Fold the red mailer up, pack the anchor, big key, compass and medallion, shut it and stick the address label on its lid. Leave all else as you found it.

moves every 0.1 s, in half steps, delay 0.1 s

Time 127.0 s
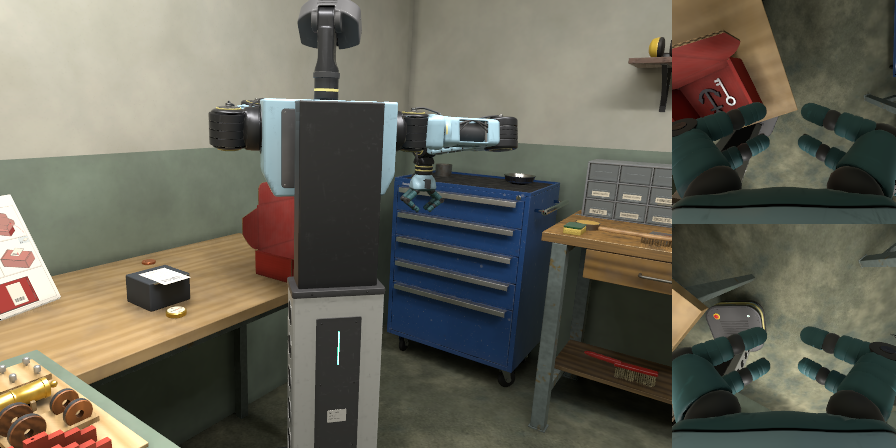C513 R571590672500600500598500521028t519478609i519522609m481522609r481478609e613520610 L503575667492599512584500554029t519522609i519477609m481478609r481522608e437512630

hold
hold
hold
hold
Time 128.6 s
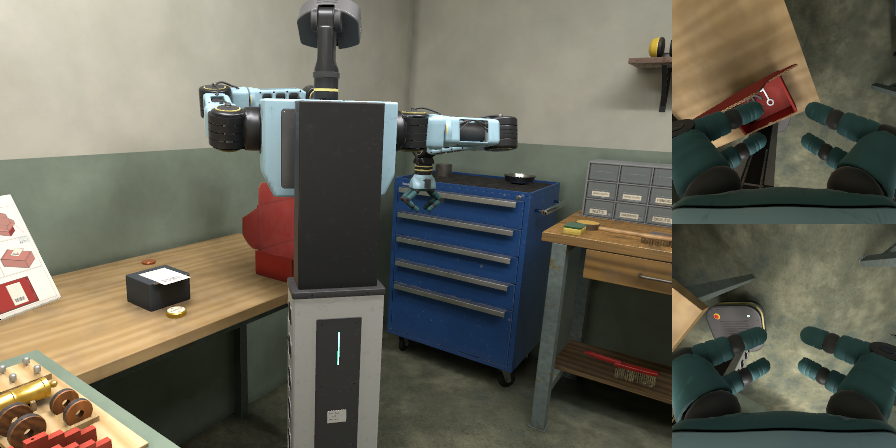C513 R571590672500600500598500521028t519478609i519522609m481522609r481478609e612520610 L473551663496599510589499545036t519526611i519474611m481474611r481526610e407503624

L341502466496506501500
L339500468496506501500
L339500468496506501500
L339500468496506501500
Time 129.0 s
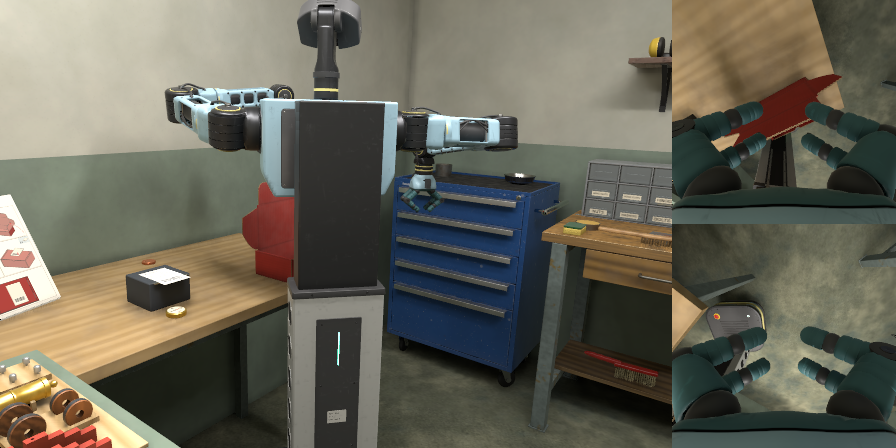C513 R571590672500600500598500521028t519478609i519522609m481522609r481478609e612520610 L449551659497600508591499542036t519526611i519474611m481474611r481526610e387505612

L340502469496508501500
L340502469496508501500
L340502469496508501500e444516398
L339502468496508501500e455516403
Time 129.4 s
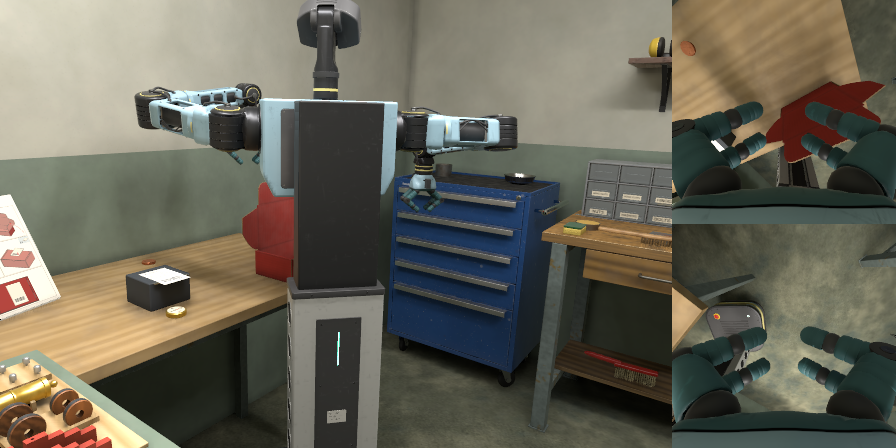C513 R571590672500600500598500521028t519478609i519522609m481522609r481478609e612520610 L421551654498600506593500538036t519526611i519474611m481474611r481526610e371510592

L339500468496510501500e463512404
L339502468496510501500
L340502469496510501500
L340502469496510501500
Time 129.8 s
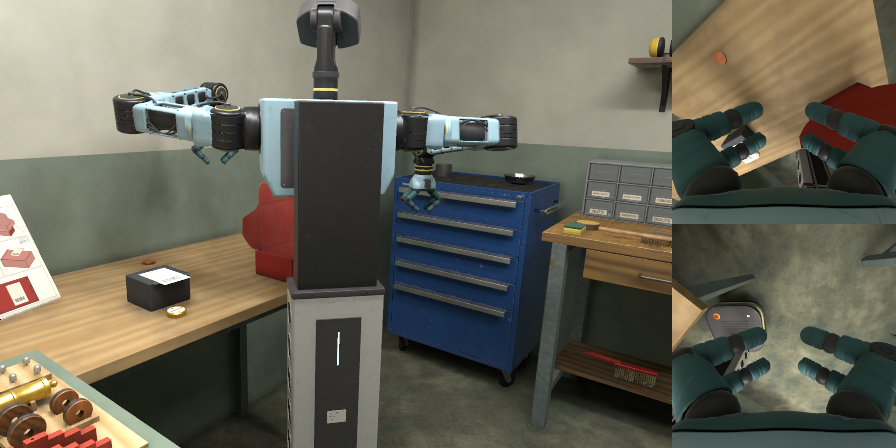C513 R571590672500600500598500521028t519478609i519522609m481522609r481478609e612520610 L396551650499600505594500533036t519526611i519474611m481474611r481526610e366512577

L340500469494510499500
L342502468494510499500
L342506468496510501500
L350528470496510501500
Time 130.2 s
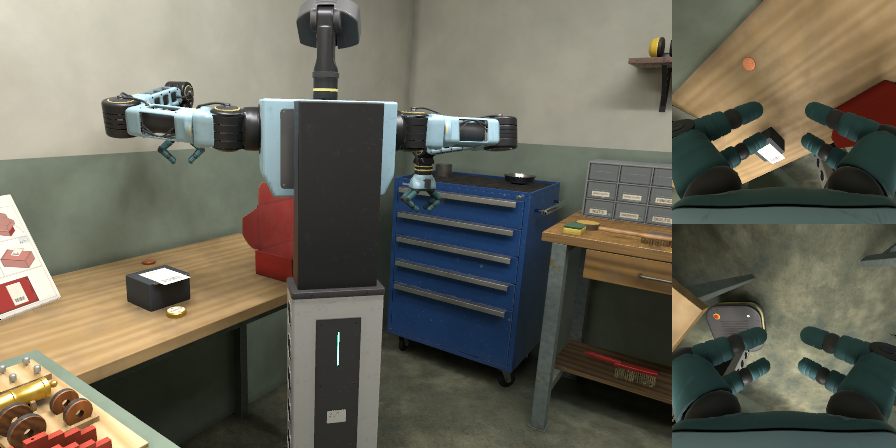C513 R571590672500600500598500521028t519478609i519522609m481522609r481478609e612520610 L371551646500600502596499528036t519526611i519474611m481474611r481526610e364514570

L364554472
L398594478497506502500
L434624485
L467646491
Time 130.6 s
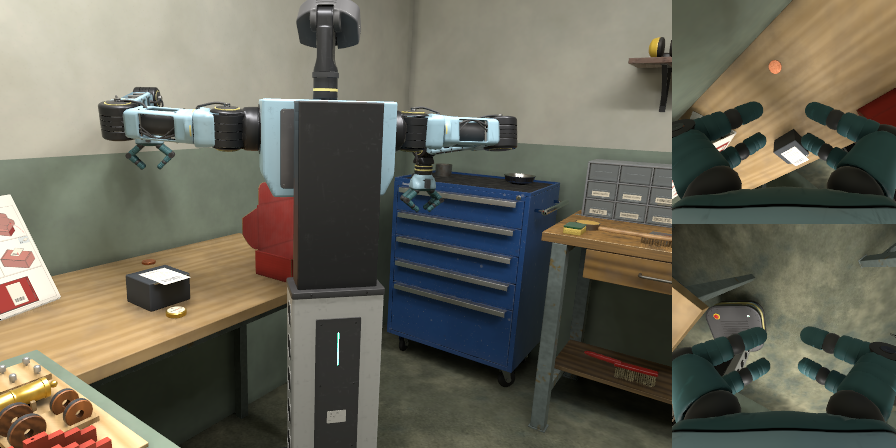C513 R570590672500600500598500521028t519478609i519522609m481522609r481478609e612520610 L352558643501600500597499524036t519526611i519474611m481474611r481526610e364515568

L485656493
L497660495e498522508
L499660496
L502660496
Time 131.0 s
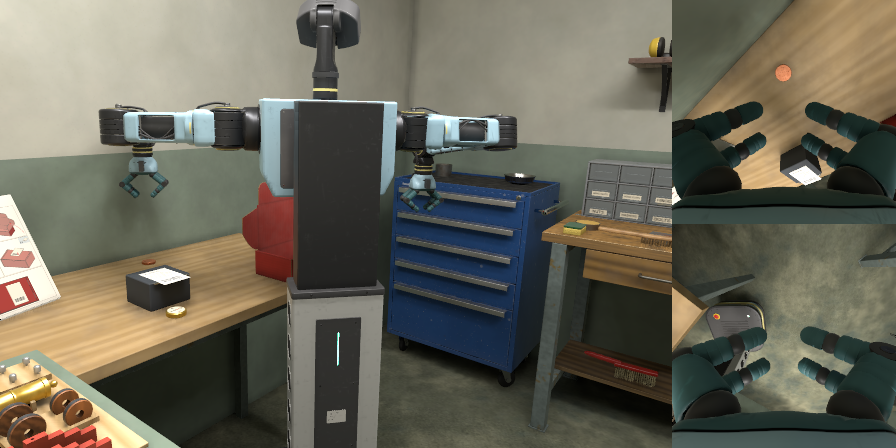C513 R570590672500600500598500521028t519478609i519522609m481522609r481478609e612520610 L348581642500600499597500523036t519526611i519474611m481474611r481526610e364519568

L502662496
L502662496
L501654494
L501612494
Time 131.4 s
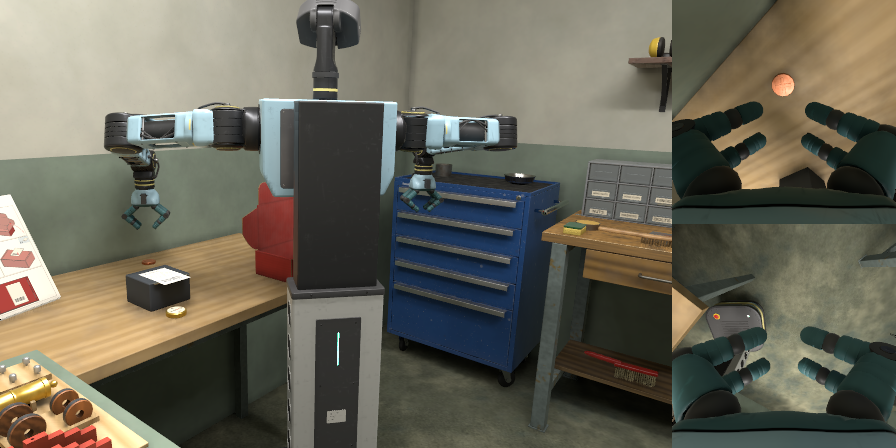C513 R570590672500600500598500521028t519478609i519522609m481522609r481478609e612520610 L348606642500600499597500523036t519526611i519474611m481474611r481526610e365524573

L501564494
L502526496
hold
hold
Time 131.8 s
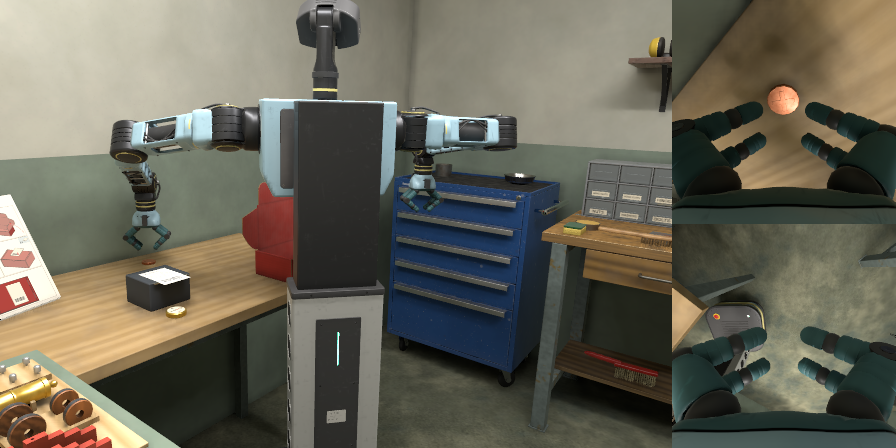C513 R570590672500600500598500521028t519478609i519522609m481522609r481478609e612520610 L348620642500600500597500523036t519526611i519474611m481474611r481526610e366529577

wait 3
L502500499
L503500498
hold
hold
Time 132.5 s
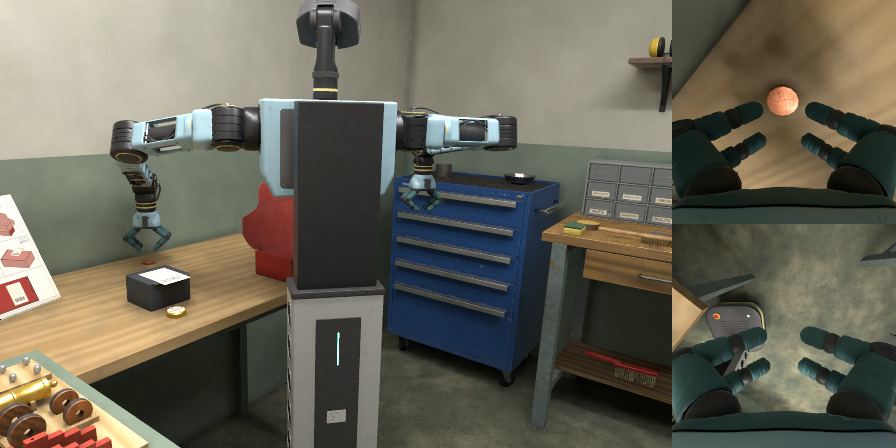C513 R570590672500600500598500521028t519478609i519522609m481522609r481478609e612520610 L348621642500600500597500523036t519526611i519474611m481474611r481526610e366529577

hold
L498522501
L497544502
L497556502502502499500
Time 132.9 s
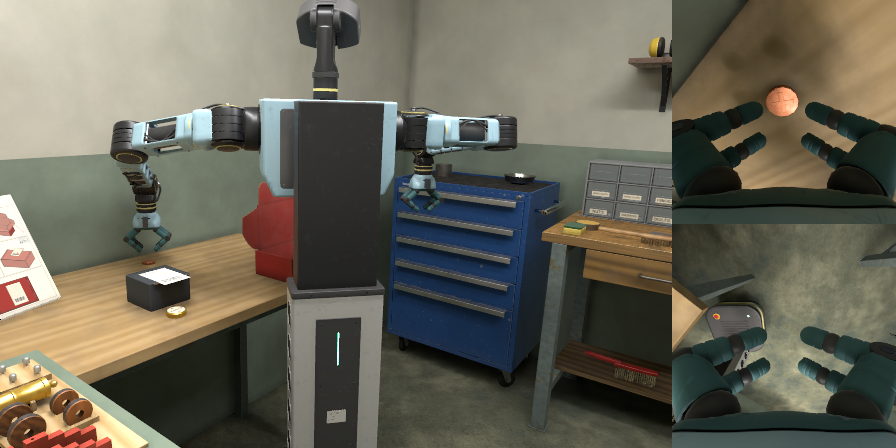C513 R571590672500600500598500521028t519478609i519522609m481522609r481478609e612520610 L348622642500600500597500523036t519526611i519474611m481474611r481526610e366529577

L496554501
L497548499
L499542498
L501528497
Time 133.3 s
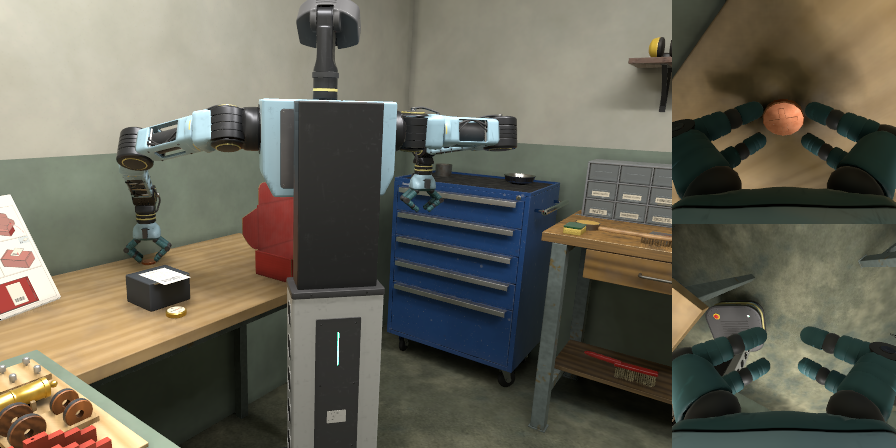C513 R570590672500600500598500521028t519478609i519522609m481522609r481478609e612520610 L348631642500600500597500523036t519526611i519474611m481474611r481526610e368534581

hold
hold
Lr500501501
Lm500499501
hold
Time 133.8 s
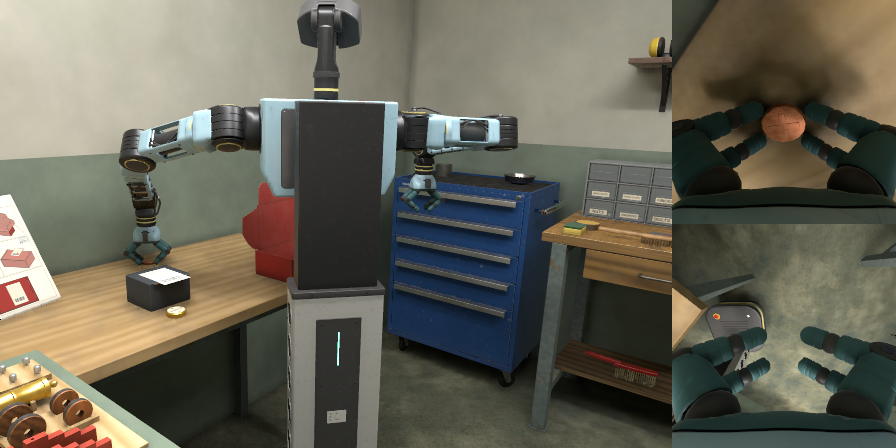C513 R571590672500600500598500521028t519478609i519522609m481522609r481478609e612520610 L347632642500600501597500523036t519526610i519474610m481474610r481526610e369535582

Lt500496499i500504499m500504499r500496499
hold
hold
Lt500495500i500505500m500505500r500495500
Lt500495500i500505500m500505500r500495500
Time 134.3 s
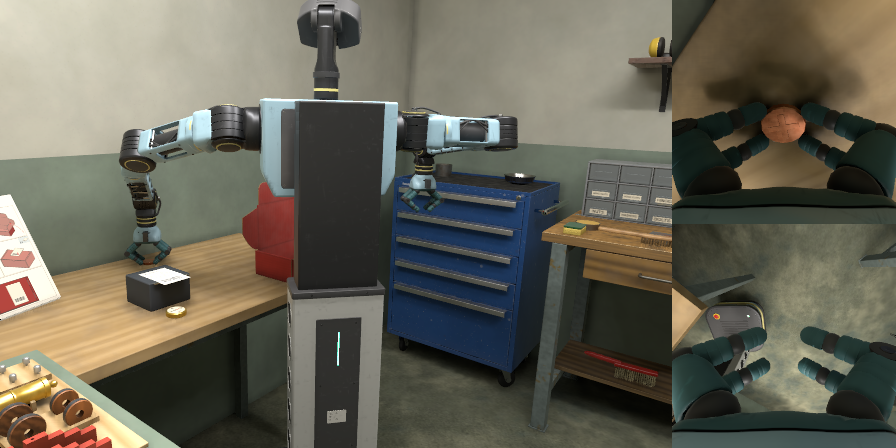C513 R571590672500600500598500521028t519478609i519522609m481522609r481478609e612520610 L348633642500600501597500523029t519522609i519477609m481477609r481522609e369535582

Lt500501500i500500501m500499500r500495500
Lt500499499i500502499m500502499r500499499
Lt500497498i500505497m500505497r500496497
Lt500494497i500509496m500509496r500493496
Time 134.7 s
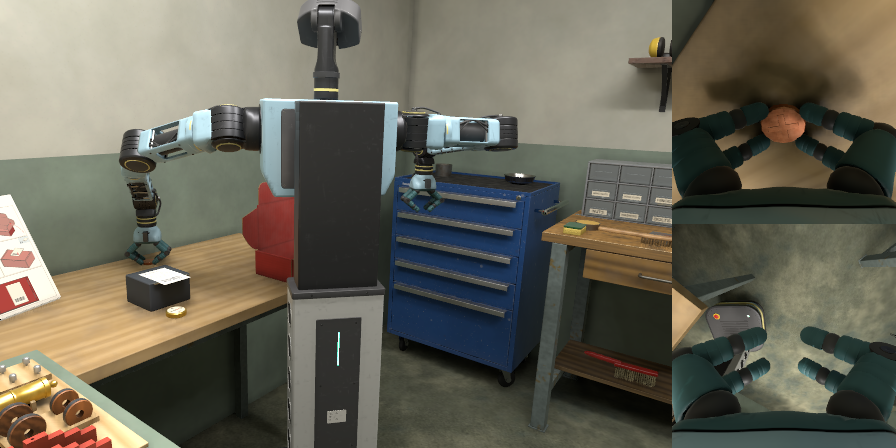C513 R571590672500600500598500521028t519478609i519522609m481522609r481478609e612520610 L348633642500600501597500523025t519521609i519479608m481479608r481520608e369535582

Li500508496r500493496
L501496497m500507497
L501482497t500498500i500503499m500503499r500497499
L501456497
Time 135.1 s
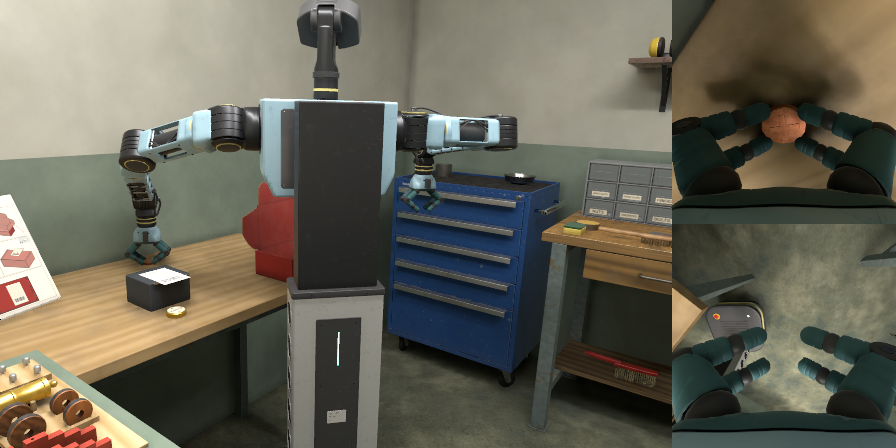C513 R571590672500600500598500521028t519478609i519522609m481522609r481478609e612520610 L348632642500600501597500523022t519519608i519481608m481481608r481518607e369535582

L499422498
L501390497503500501500t500497498i500504498m500504498r500496498
L501368497506500501500m500505498
L513358501507500503500t500496497i500505497m500506497r500495497
